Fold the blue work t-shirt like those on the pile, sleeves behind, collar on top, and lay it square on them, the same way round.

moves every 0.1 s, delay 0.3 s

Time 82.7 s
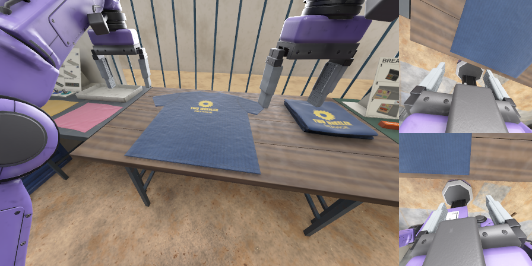C538 R545531312500600500600500505094e594518259 L449535349500600500600500505094e440525279 E497538

hold
R500499500 L500499500
R500495500e500496500 L500496500e500496500
R500490500e500490500 L500491500e500490500
R500484500e501484500 L500484500e500483499
R500479499e501478500 L500478500e500478500
R500474499e500474500 L500473500e501476502
R500469500e497470498 L500468500e502474502
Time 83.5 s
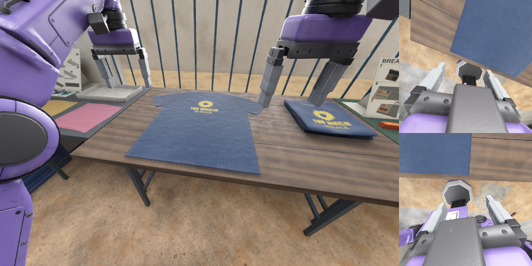C538 R545531312500600500600500505094e594517259 L449535349500600500600500505094e440525279 E497538

R500465500e495468498 L500465500e502472501
R500465500e496467498 L500465500e502470500
R500467499e498468499 L500466500e501470500
R500470500e500470500 L500468501e500470500
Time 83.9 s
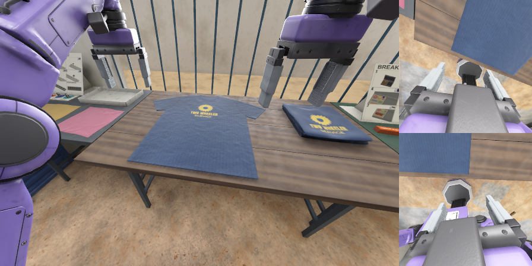C538 R545531312500600500600500505094e594518259 L449535349500600500600500505094e440526279 E497538

R500469500e499470500 L500468501e499470500
R500469500e499470500 L500469501e499470500
R500469500e499470500 L500468501e499470500
R500469500e500470500 L500468500e499470500
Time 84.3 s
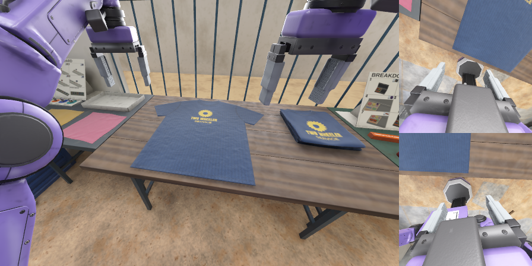C538 R545530312500600500600500505094e593516258 L449534349500600501600500505094e441524280 E497538

R500470500e500470500 L500468500e499470500
R500470500e500470500 L500469501e499470500
R500470500e500470500 L500469501e499470500
R500469500e500470500 L500469501e499470500
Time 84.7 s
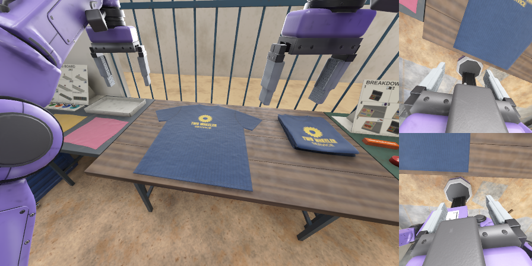C538 R545529312500600500600500505094e593517258 L449534349500600501600500505094e441526280 E497538

R500468500e499469500 L500468501e500470500
R500469500e500470500 L500468500e499470500
R500469500e499470500 L500468500e500470500
R500469500e500470500 L500468500e499470500
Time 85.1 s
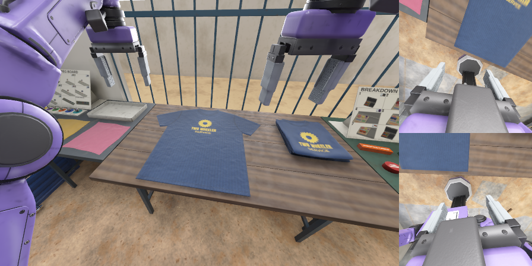C538 R545530312500600500600500505094e593517258 L449534349500600501600500505094e441526279 E497538

R500470499e500470500 L500469501e499470500
R500470499e500470500 L500469501e499470500
R500470500e500470500 L500469501e499470500
R500470500e500470501 L500469501e499470500
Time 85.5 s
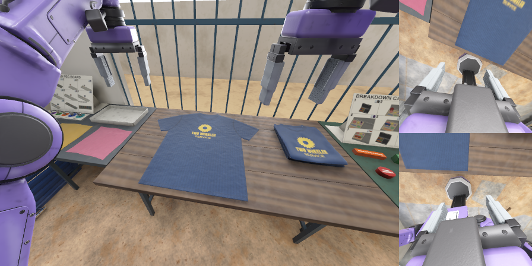C538 R545530312500600500600500505094e593517258 L449534349500600501600500505094e441526279 E497538

R500472500e502472502 L500471500e498470500
R500476500e505474503 L500475500e497469499
R500481500e504480503 L500481500e497475499
R500487500e502486501 L500487501e498483499
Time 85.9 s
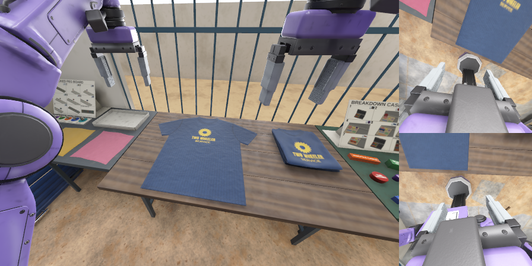C538 R545530312500600500600500505094e593517258 L449534349500600501600500505094e441526279 E497538

R500492500e500493500 L500493500
hold
hold
hold
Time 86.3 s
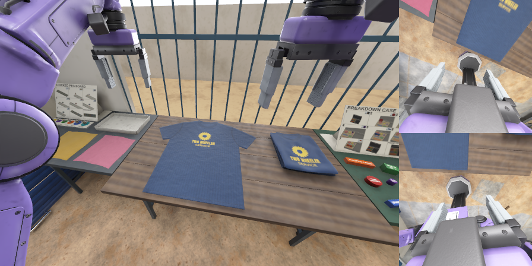C538 R545531312500600500600500505094e595518259 L449535349500600500600500505094e440525279 E497538

E499502
E494519
E485547
E475578
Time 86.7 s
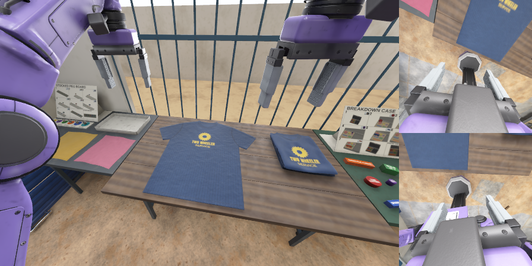C538 R545531312500600500600500505094e594518259 L449535349500600500600500505094e440525279 E497538

E469597
E470595
E478570
hold
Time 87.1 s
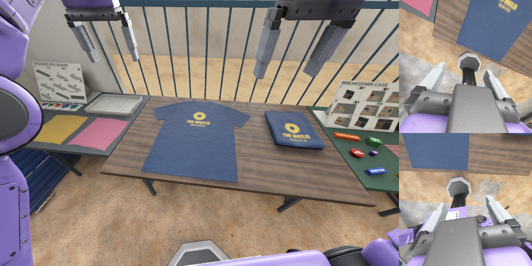C549 R540527317500600500599500511094e592514267 L442531348500600500599500511094e437521278 E493549

hold
hold
hold
hold
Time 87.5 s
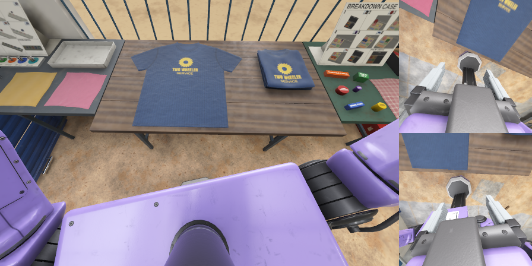C565 R531522324500600500598500521094e589509279 L432526347500600500598500520094e433516276 E488565

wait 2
B500500496
B500500486
B500500472
L502500501 B500500458
R503500500 L504499501 B500500447
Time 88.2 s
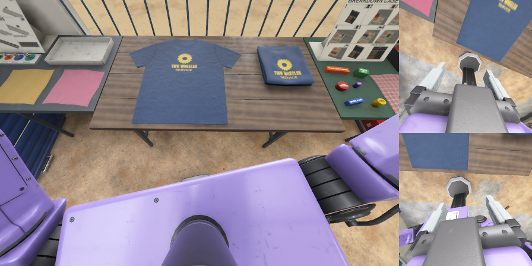C566 R531522325500600500598500521094e588509280 L431526347500600500598500521094e433516276 E488566

B500500437
R502500499 B500500428
B500500422
B500500418
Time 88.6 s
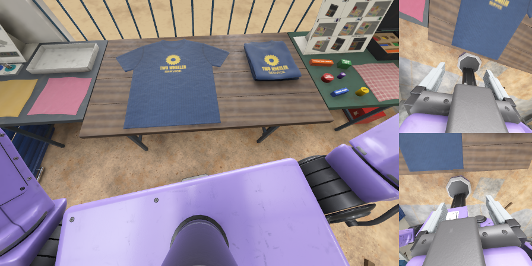C566 R531522325500600500598500521094e589509280 L431526347500600500598500521094e433516276 E488566

L501500500 B500500417
L501500500 B500500418
B500500421
B500500427
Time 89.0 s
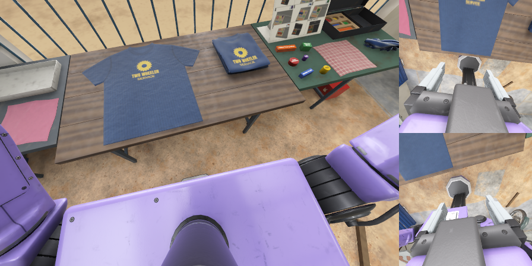C566 R531522324500600500598500521094e590509277 L432526347500600500598500521094e435517279 E488566

B500500435
L499499499 B500500445
L498499499 B500500455
B500500468
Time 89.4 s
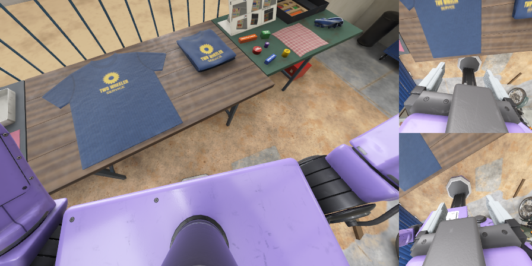C566 R531522324500600500598500521094e590509278 L432526347500600500598500521094e434517278 E488566

L498500499 B500500482
R498500500 B502500494
L497500499 B510500500
B521500501
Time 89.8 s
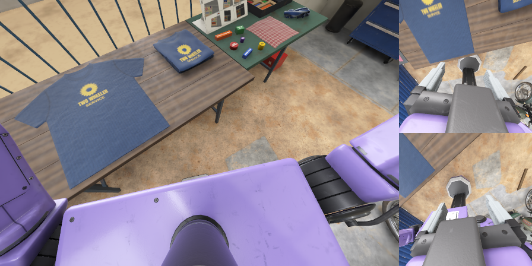C566 R531522324500600500598500521094e589509279 L432526347500600500598500521094e433517277 E488566

B534500500
R499502507 B545500500
B555500500
B563500500
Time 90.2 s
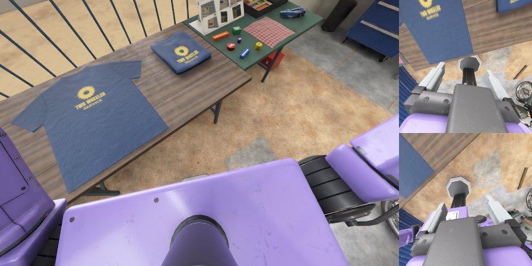C566 R531521325500600501598500521094e588509281 L431525347500600501598500521094e433517278 E488566

L499501501 B568500499
B571500499
B570500499
B569500499
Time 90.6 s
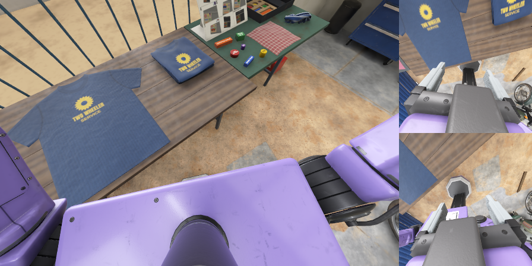C566 R531522325500600500598500521094e588509280 L431525347500600500598500521094e433516276 E488566

B564500500
B558500500
B549500500
B539500499
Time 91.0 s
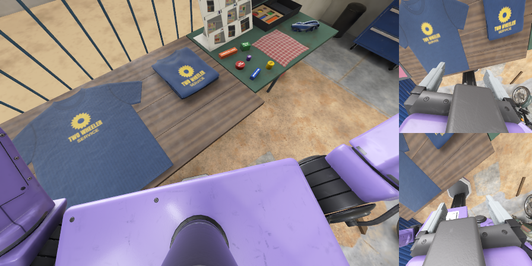C566 R531522325500600500598500521094e588509282 L431526347500600500598500521094e433516279 E488566

B527500500
B514500500
hold
hold
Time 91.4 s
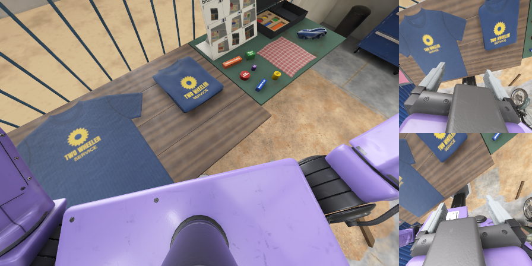C566 R531522324500600500598500521094e588509280 L431526347500600500598500521094e433516276 E488566

hold
hold
hold
hold
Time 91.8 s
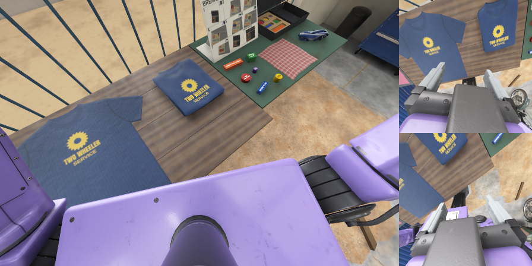C566 R531522325500600500598500521094e588509280 L431526347500600500598500521094e433516277 E488566

hold
hold
hold
B500500504
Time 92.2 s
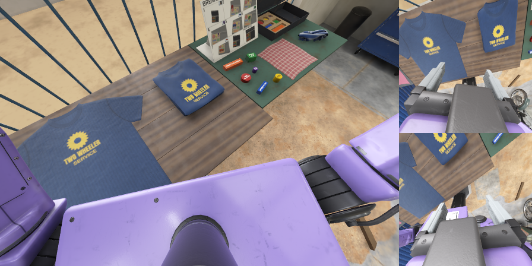C566 R531522325500600500598500521094e588509279 L431526347500600500598500521094e433516276 E488566

B500500510
B500500518
B500500524
L498500499 B500500531
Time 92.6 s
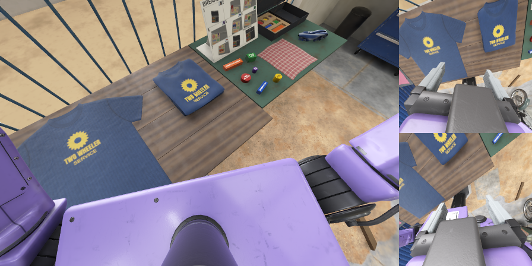C566 R531522325500600500598500521094e588509280 L431526347500600500598500521094e433516276 E488566

B500500538
R499500500 B500500544
B500500550
L499500499 B500500556
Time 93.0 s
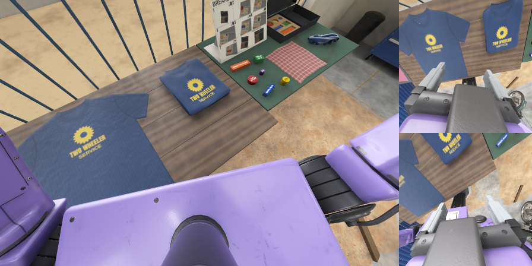C566 R531522325500600500598500521094e587509281 L431526347500600500598500521094e432516275 E488566

B500500562
B500500566
L499500499 B500500571
R499500500 B500500575
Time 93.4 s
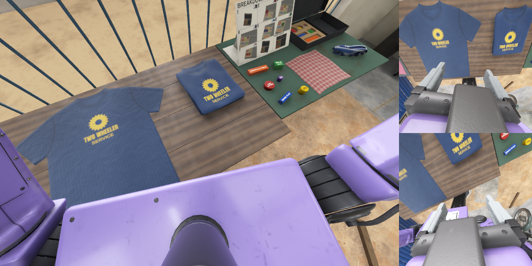C566 R531522325500600500598500521094e588509280 L431526347500600500598500521094e433516276 E488566

B500500579
B500500583
L499499499 B500500586
B500500588
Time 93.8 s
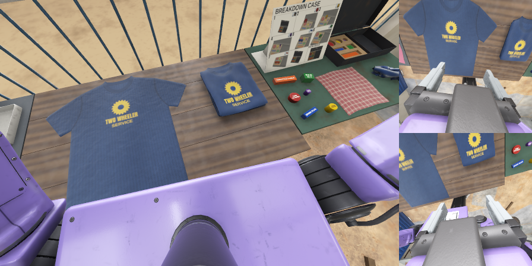C566 R531522325500600500598500521094e588509280 L431526347500600500598500521094e433516275 E488566

L499499499 B500500590
B500500591
B500500592
B500500592
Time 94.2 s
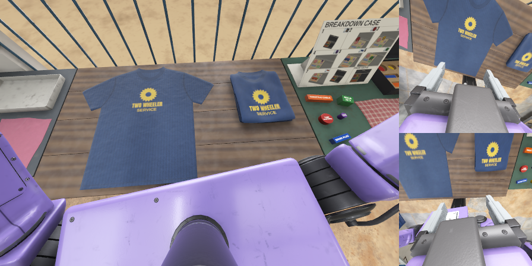C566 R531522325500600500598500521094e588509280 L431526346500600500598500521094e433516275 E488566

B500500593
B500500592
B500500590
B500500588
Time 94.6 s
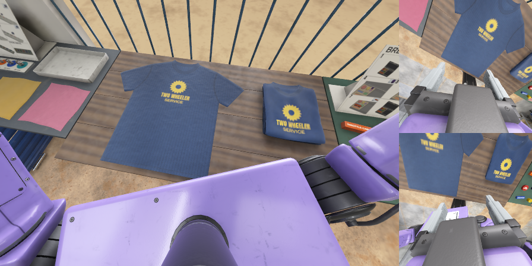C566 R531522325500600500598500521094e588509280 L431526346500600500598500521094e433516275 E488566

B500500585
B500500583
B500500579
B500500575
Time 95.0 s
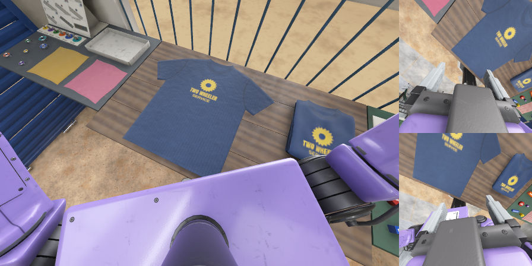C566 R531522325500600500598500521094e587509282 L431526346500600500598500521094e431516273 E488566

B500500570
B500500566
L501500500 B500500561
B500500555
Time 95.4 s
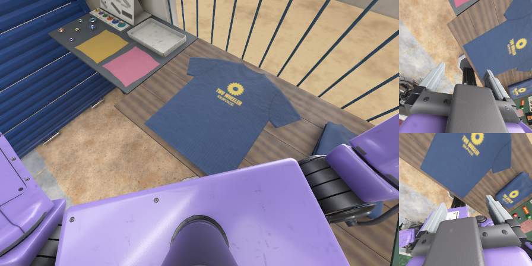C566 R531522325500600500598500521094e587509282 L431526346500600500598500521094e432516274 E488566

L501500500 B500500549
B500500543
B500500537
B500500530
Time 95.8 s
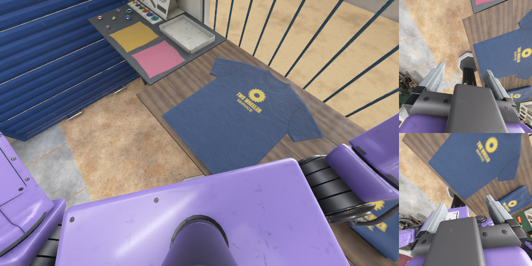C566 R531522325500600500598500521094e587509281 L431526347500600500598500521094e432516274 E488566

R501500499 L501500500 B500500523
B500500516
R502500499 L502500501 B500500509
hold
